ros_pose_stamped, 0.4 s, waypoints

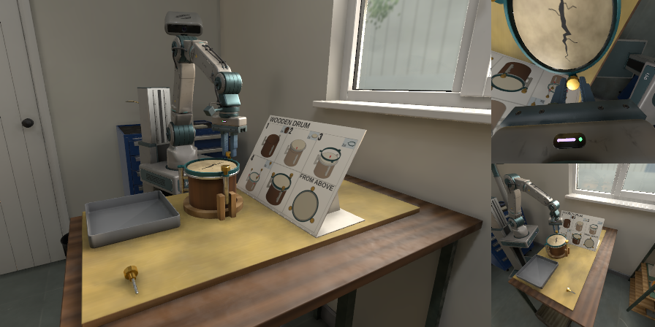R 507 -132 1033, 0 0 -100, -99 -12 0, 24. Base. Camera 1157 -791 1252, -63 72 -27, 75 66 0
pose: {position: {x: 0.5069, y: -0.1321, z: 1.0332}, orientation: {x: 0.749, y: -0.663, z: 0.001, w: 0.000}}
gripper: {position: 0.0243}
base: {forward: 0.0000, left: 0.0000, turn_left: 0.000}

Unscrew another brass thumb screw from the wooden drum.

pose: {position: {x: 0.5076, y: -0.1334, z: 1.0331}, orientation: {x: 0.764, y: -0.646, z: 0.001, w: 0.003}}
gripper: {position: 0.0133}
